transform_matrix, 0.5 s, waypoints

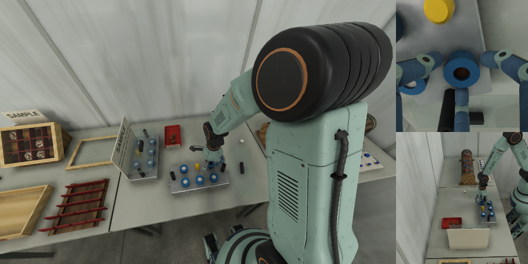R 359 42 892, -1 0 -100, 64 -77 -1, 47, tips 0 -32 147, 27 16 147, -27 16 147. Base. Camera 49 190 1519, 63 -17 -75, -25 -97 0
matrix: 0.769 0.639 -0.008 0.359 0.639 -0.769 0.003 0.042 -0.004 -0.007 -1.000 0.892; gripper: 0.047; thumb: 0.000 -0.032 0.147; index: 0.027 0.016 0.147; middle: -0.027 0.016 0.147
base: 0.000 0.000 0.000

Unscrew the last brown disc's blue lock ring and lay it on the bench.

matrix: 0.768 0.640 -0.006 0.359 0.640 -0.768 0.003 0.042 -0.003 -0.006 -1.000 0.890; gripper: 0.023; thumb: 0.000 -0.018 0.143; index: 0.011 0.007 0.141; middle: -0.012 0.007 0.142
